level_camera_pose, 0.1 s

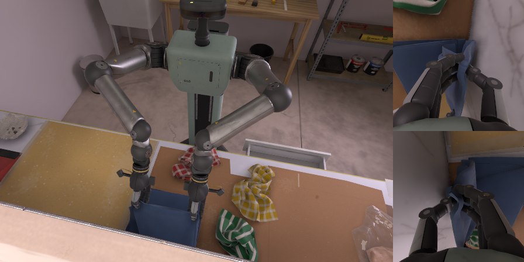R -222 942 359, -12 84 -53, 18 54 82, 6, tips 0 -10 144, 23 1 144, 0 13 147, -23 6 146. L -2 939 318, -11 84 -53, -18 -54 -82, 6, tips 0 19 144, 23 2 145, 0 -5 148, -23 -2 145. Base. Camera 1979, 0 79 61, 100 -1 0
R445735340488584447518554582006t500500500i500500500m500500500r500500500 L500735330489584447482446418006t500500500i500500500m500500500r500500500 B500500500

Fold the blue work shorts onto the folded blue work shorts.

R445737342488584446518555582000t500521488i500493497m500486495r500489495 L500736332488583446482445419000t500476489i500510494m500516492r500510495
